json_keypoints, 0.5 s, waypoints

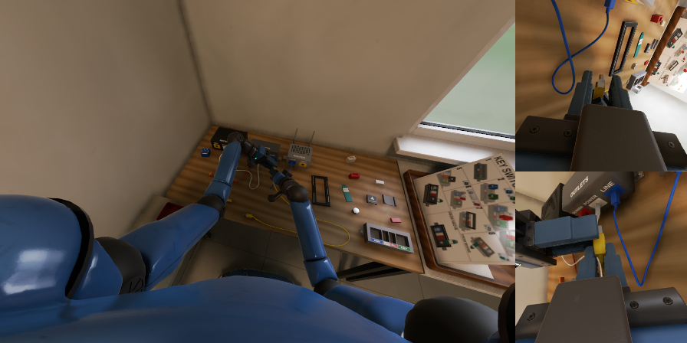R 594 8 115, 76 43 -50, 2 -77 -64, 14. L 629 16 121, 0 -77 -64, 1 -64 77, 25. Base. Camera 103 11 789, 58 9 -81, 15 -99 0
{"right": {"points": [503.1, -43.5, 174.0, 593.4, 21.0, 125.4, 594.0, -4.9, 103.7]}, "left": {"points": [628.2, 108.4, 197.8, 628.8, 1.8, 138.2, 628.6, 30.5, 103.8]}, "base": [0.0, 0.0, 0.000]}

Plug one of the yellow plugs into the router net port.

{"right": {"points": [505.9, -48.6, 171.7, 597.2, 7.4, 116.6, 597.4, -8.5, 104.4]}, "left": {"points": [627.9, 145.1, 228.6, 628.6, 38.5, 169.0, 628.3, 67.2, 134.6]}, "base": [0.1, 0.0, 0.000]}
